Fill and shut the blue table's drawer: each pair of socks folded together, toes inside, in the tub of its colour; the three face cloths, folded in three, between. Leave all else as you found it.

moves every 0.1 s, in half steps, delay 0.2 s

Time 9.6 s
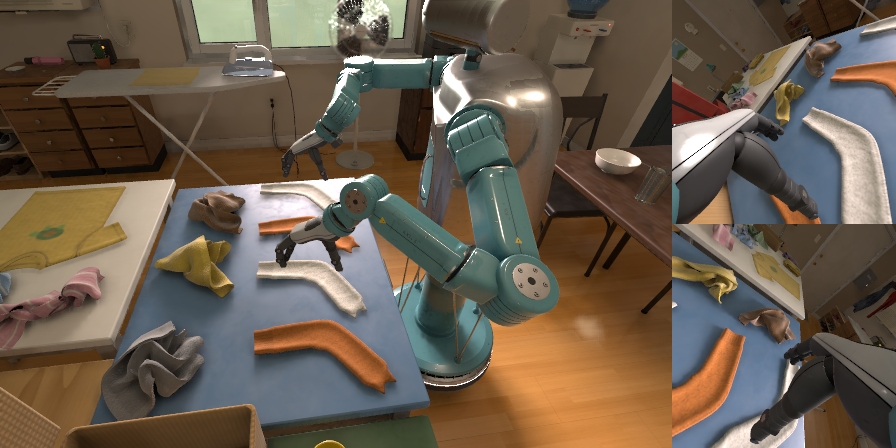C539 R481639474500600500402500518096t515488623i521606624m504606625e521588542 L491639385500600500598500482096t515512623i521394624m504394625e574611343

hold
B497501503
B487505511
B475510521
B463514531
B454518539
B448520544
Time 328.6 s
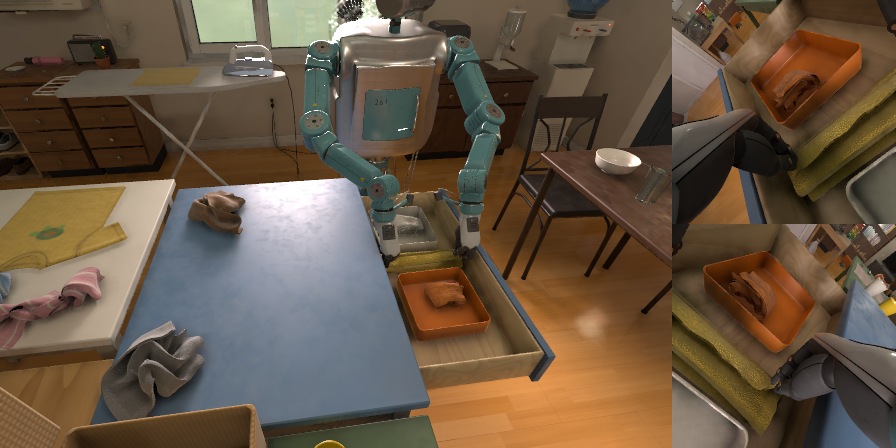C539 R541687436496597524514524404000t511543624i521548625m502552626e489616499 L595687445497597524486476596000t514459625i521454624m505447626e620616522

hold
Rt509539478i497478487 Lt506460477i497522487
Rt507528486i498486492m502492494 L500502500t504471486i498513493m500509495
R501502498t505505497i499504499m501504498 L501502498t502494496i500495500m500497498
Rt504487500i500518502m501512499 Lt501511499i500488500m500488499
Rt504483501i500517501m502512500 Lt501514500i501483502m500488500
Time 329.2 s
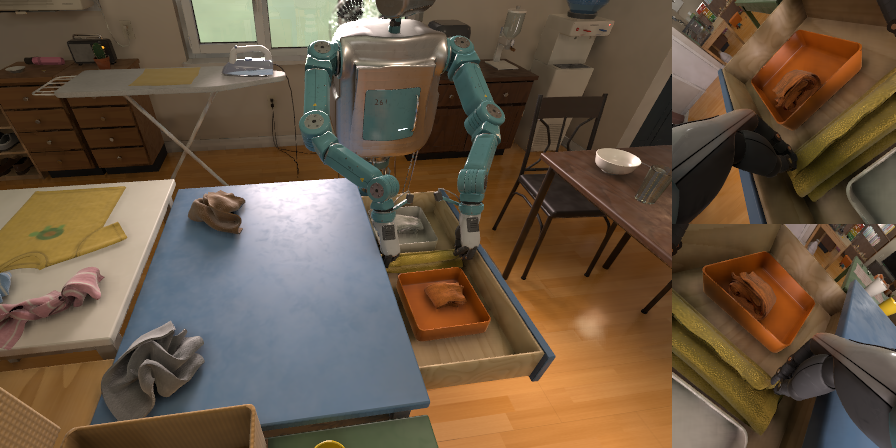C539 R541687436496597524514524404000t511543624i521548625m502552626e489616499 L595687445497597524486476596000t514459625i521454624m504447626e620617522

Rt505483500i500515500 Lt501514501i500482501m500489501
Rt501493500i500505499m501503500 Lt500506501i500486500m500496501
Rt500499500i499500500 Lt500501500i499495499m501500500
Ri500498500 Li500502500m500502500
hold
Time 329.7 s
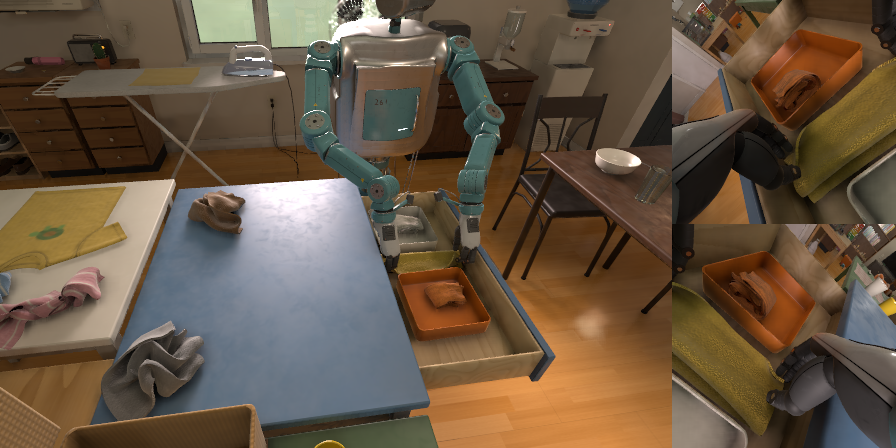C539 R541687436496597524514524404025t516526624i521568625m504566625e489616499 L595687444497597524486476596025t515472624i521432625m504433625e620616522

Rt500501500 Li500503500
hold
Li500501500
hold
R501498498 L501498498
R502494496 L500496496
R503488493498500499500 L499488493498500499500
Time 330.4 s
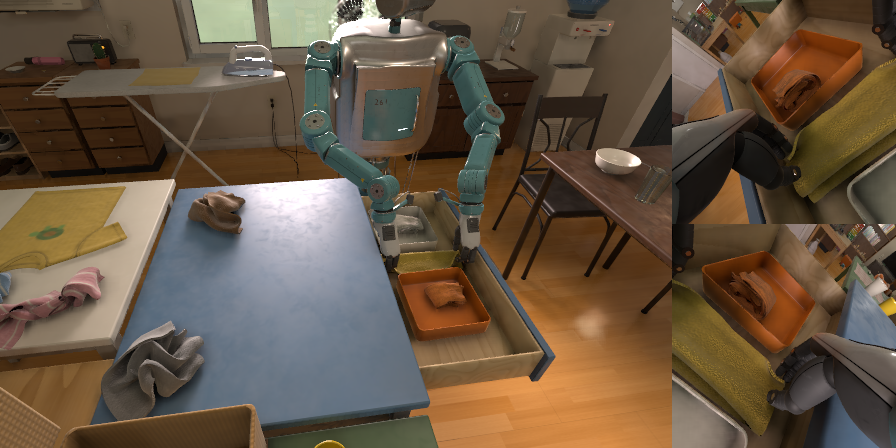C539 R541687436496597524514524404023t515528624i521566625m504566625e489616499 L595687444497597524486476596022t515472624i521435625m504435625e620616522

R503482493 L499482491
R503476493498500499500 L501474492497500501500
R500472494496500498500 L500472494496500500500
R502468496496500500500 L500468496
R501462498494500500500 L498464499496500498500
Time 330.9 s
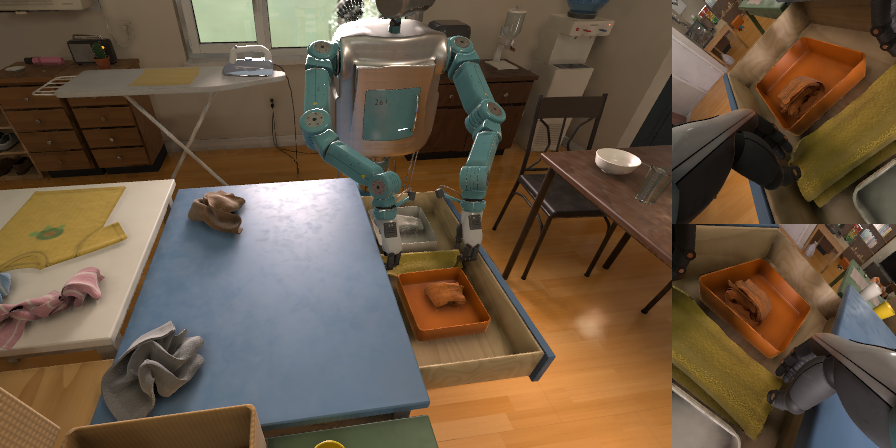C539 R541683434497597522514522404023t515528624i521566625m504566625e489615498 L595683442497597522486478596022t515472624i521435625m504435625e620615521

R500458500490500498500 L497458501490500498500
R498454504488500497500 L499454502486500498500e545490507
R498448504486500498500 L498448504486500498500e545486507
R498442504484500498500 L498442506486500498500e540486508
R498436506484500498500e465476496 L497436507484500498500e538484507
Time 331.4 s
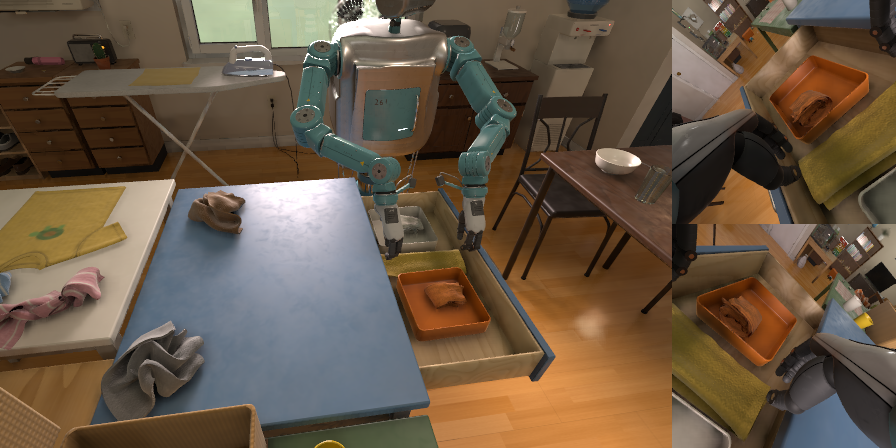C539 R541672434498599514515514402023t515528624i521566625m504566625e483612497 L595672442498599513485486598022t515472624i521435625m504435625e628613522

R497434507486500498500e467474497 L497434507484500498500
R497448507490500498500e477480499 L497448507490500498500
R498468506494500498500 L498466504494500500500
R499486502 L499484502
R500496500
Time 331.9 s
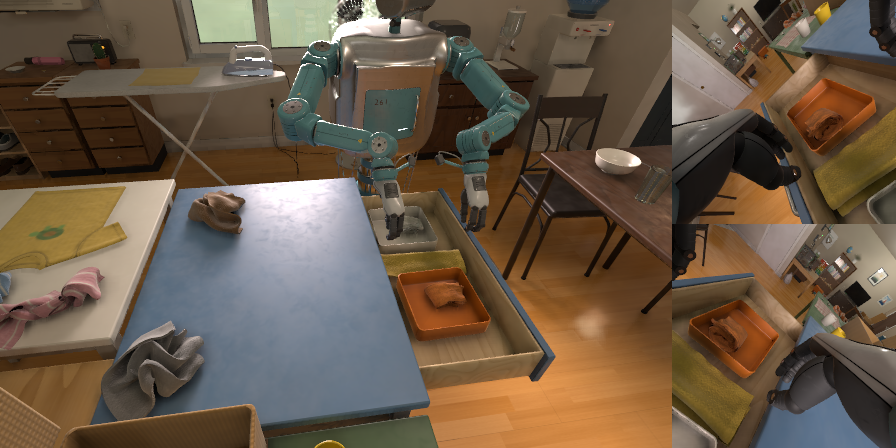C539 R541656435500600501515501401022t515528624i521566625m504566625e474607497 L594656443500600501485499599022t515472624i521435625m504435625e637609524

hold
hold
R497496512500498500500 L500496511
R494490526 L500490526
R489480547497496501500 L502480548498504499500
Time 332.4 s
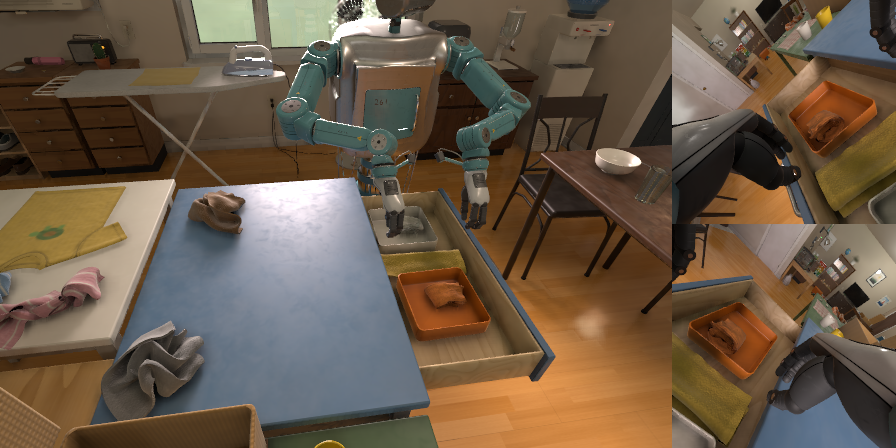C539 R541655435500600500515500401022t515528624i521566625m504566625e473606497 L594655444500600500485500599022t515472624i521435625m504435625e638608524

R484472565497492501500 L501472567
R483468575498492499500 L501468578498504499500
R480468576500492500500 L500468580500506500500
R480470576500492500500e455484514 L500468580500506500500
R482468577500492500500 L500468580500506500500
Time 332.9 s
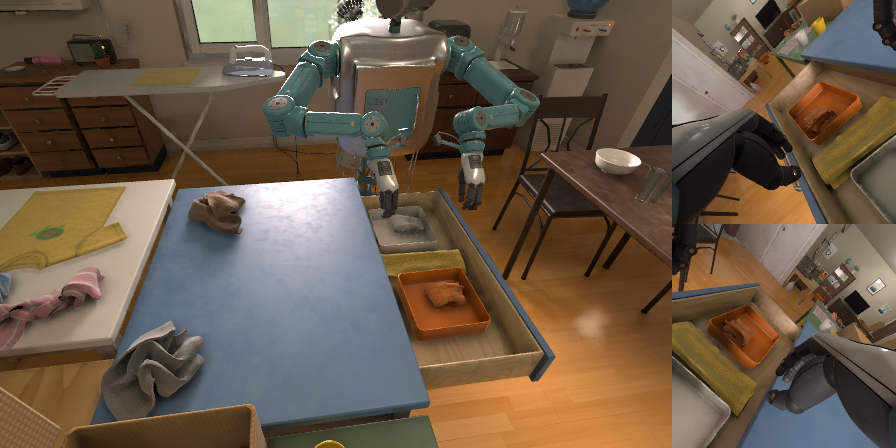C539 R537649450500600498520498402022t515528624i521566625m504566625e464605500 L594649459500600498488502599022t515472624i521435625m504435625e648608530

R482468577500492500500 L500468580500504500500e536486523
R483470573500492500500 L500470575500504500500
R486476555500494500500 L501478556
R490484535500496500500 L501486535500502500500
R496494516 L500494517
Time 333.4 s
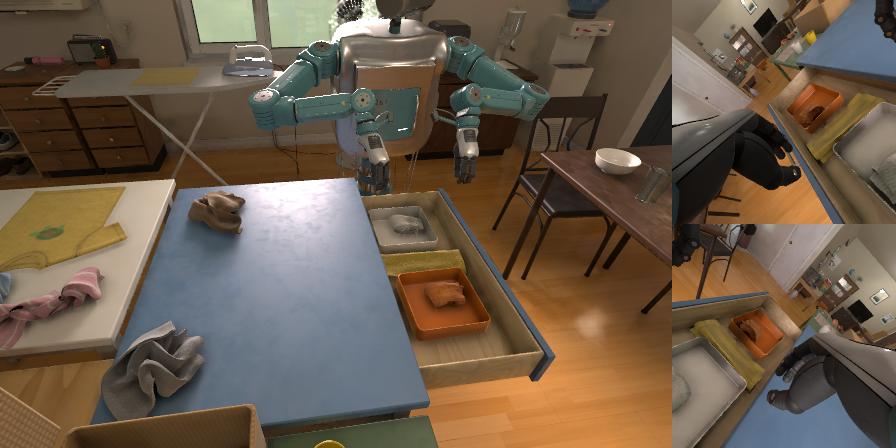C539 R533641470501600496527496404022t515528624i521566625m504566625e453602504 L595640479500600496493504600022t515472624i521435625m504435625e658606537

hold
hold
hold
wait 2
B500498500
B499493500
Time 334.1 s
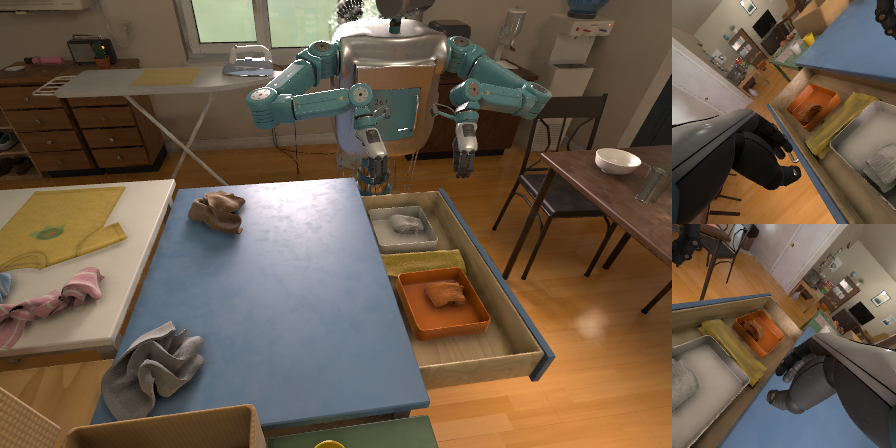C539 R532639473501600496528496404022t515528624i521566625m504566625e451602505 L595639483500600496493504600022t515472624i521435625m504435625e660606538

B497486500
B495479500
B494472500
B493466500
B492460499
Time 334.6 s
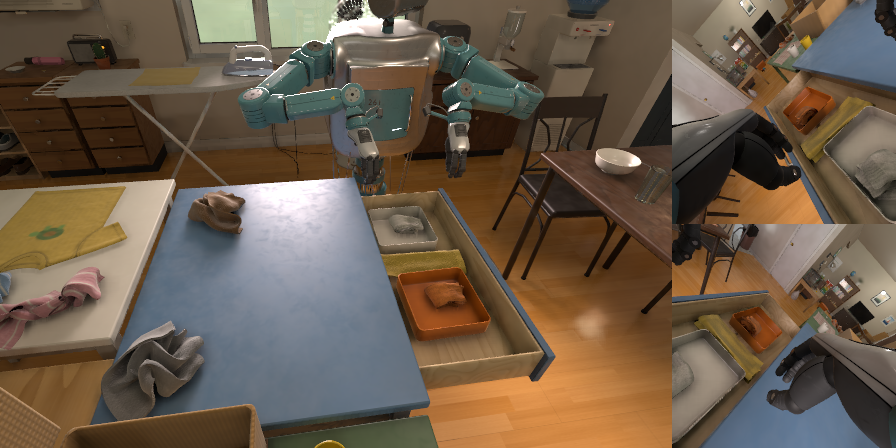C539 R524639473501600496528496404022t515528624i521566625m504566625e446602505 L587639483500600496493504600022t515472624i521435625m504435625e654606538

B490454499
B489449500
B489445500
B488441499
B487438499
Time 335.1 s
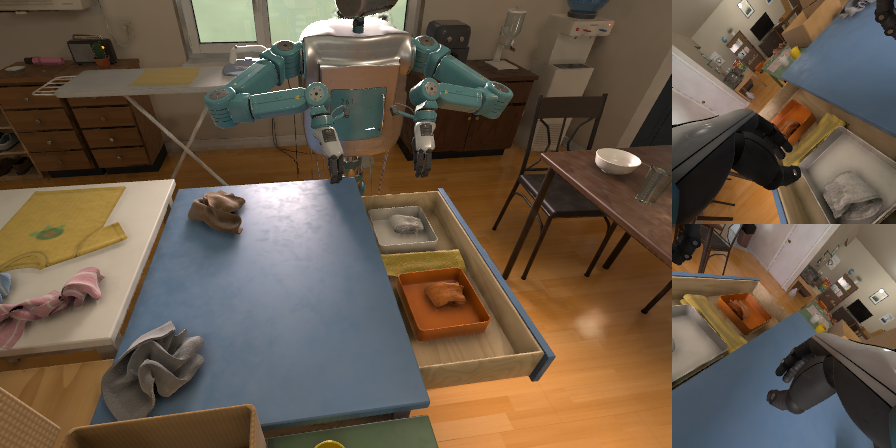C539 R499639474501600496528496404022t515528624i521566625m504566625e421602506 L562639483500600496494504600022t515472624i521435625m504435625e630606538

B486435499
B486433500
B486432500
B486432499
B486433499
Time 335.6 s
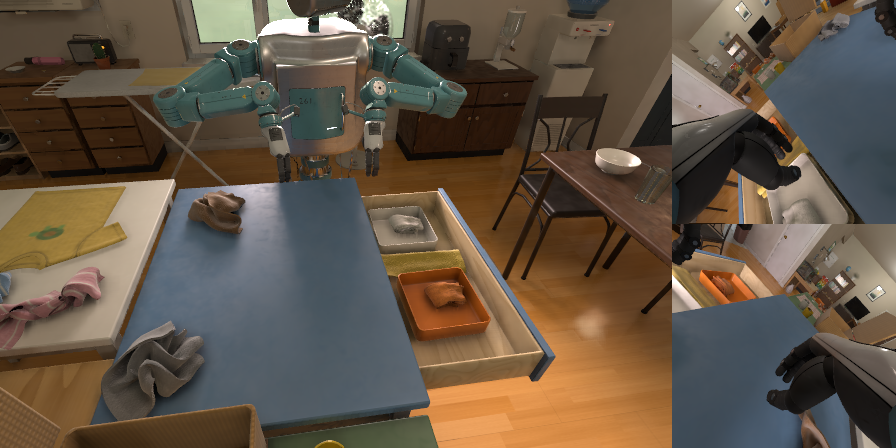C539 R461639474501600496528496404022t515528624i521566625m504566625e385602507 L524639484500600496494504600022t515472624i521435625m504435625e593606539

B486434499
B486435500
B487437500
B488441499
B489445499
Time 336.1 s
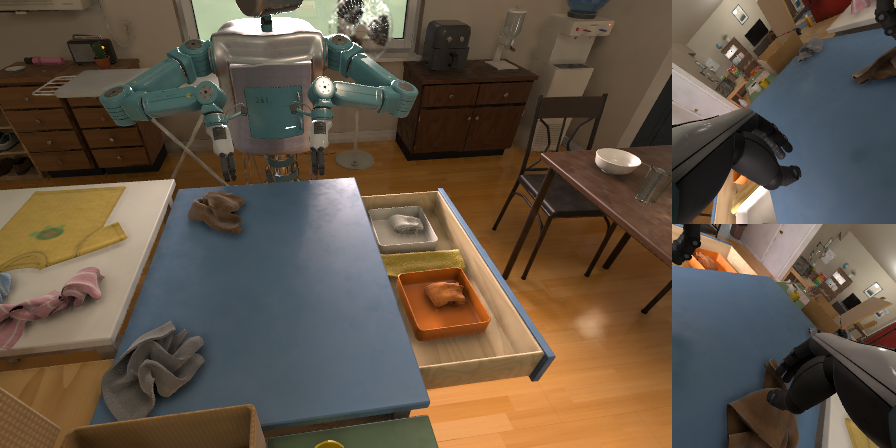C539 R423639475501600496528496404022t515528624i521566625m504566625e346602508 L486639485500600496494504600022t515472624i521435625m504435625e555606540

B489450500
B490455500
B492460499
B493466499
B494472500
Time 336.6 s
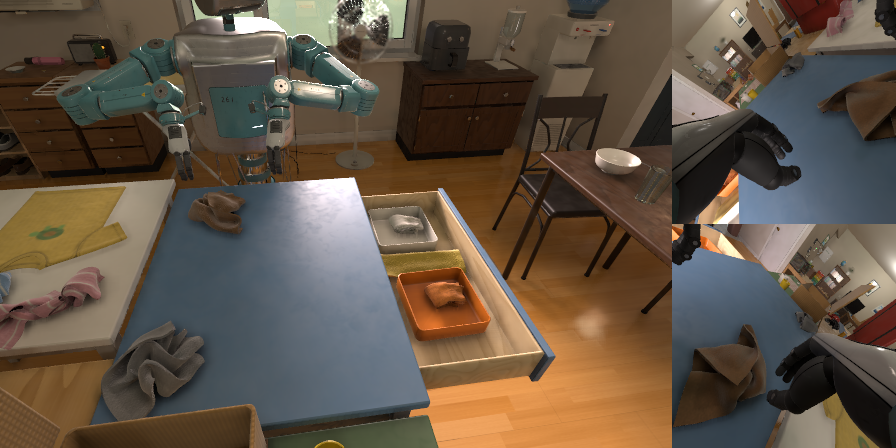C539 R393639476501600496528496404022t515528624i521566625m504566625e316602509 L456639486500600496494504600022t515472624i521435625m504435625e524606540

B496479500
B497486500
B499494500
hold
hold
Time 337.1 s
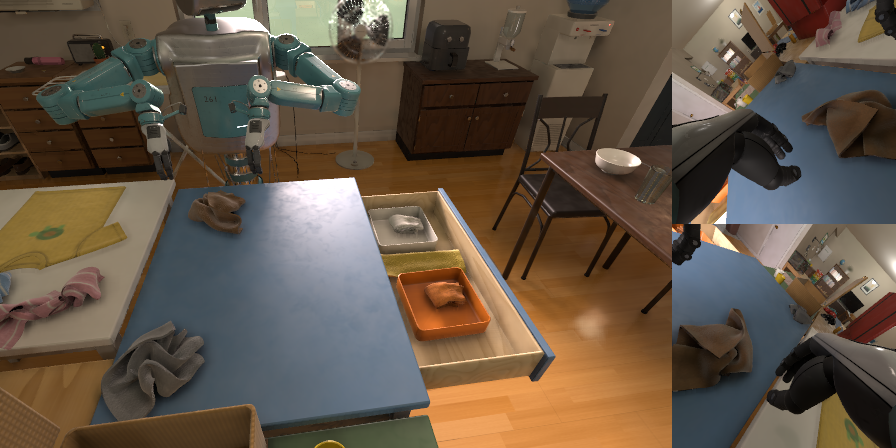C539 R380639477501600497528496404022t515528624i521566625m504566625e301602509 L443639486500600496494504600022t515472624i521435625m504435625e509606540

hold
hold
hold
hold
R497500501 L496500498501504498500t500501500i500499500m500499500
R493500501 L492500499503510499500
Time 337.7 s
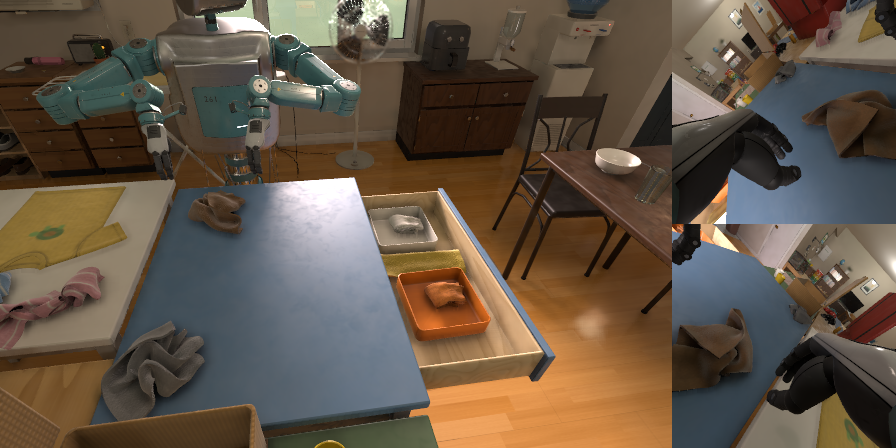C539 R381639476501600496527496404022t515528624i521566625m504566625e301602509 L444639486500600496494504600022t515472624i521435625m504435625e509606540

R488498502500498500500 L484500496506518496500
R485498505 L479500494507524494500
R483498506500496500500 L474500494507528494500
R483498506 L474502496509528495500
R483498504500498500500 L474502494509528493500
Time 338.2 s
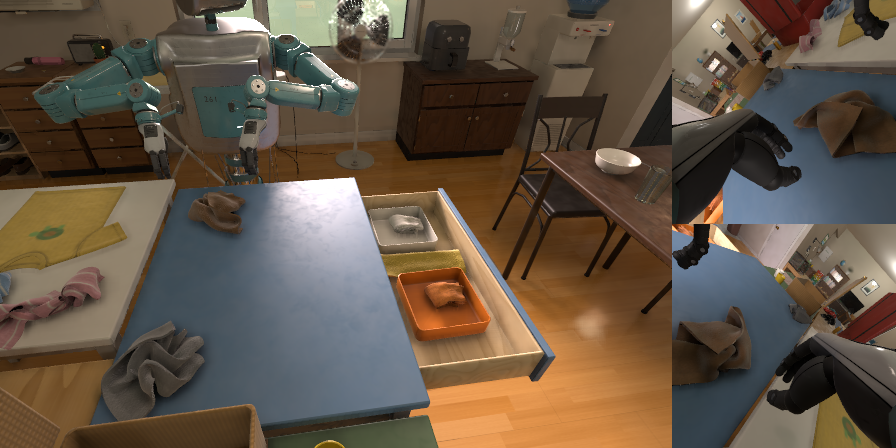C539 R378639477501600496529496404022t515528624i521566625m504566625e298601511 L440639485503600500509500600024t515473624i521434625m504434625e508605539

R483498504500498500500 L474502494509528493500
R483498504500496500500 L474502494509528495500
R485498505 L476504495509528495500
R486498503500498500500 L476504495507530494500
R486500503500496500500 L476504495507530492500
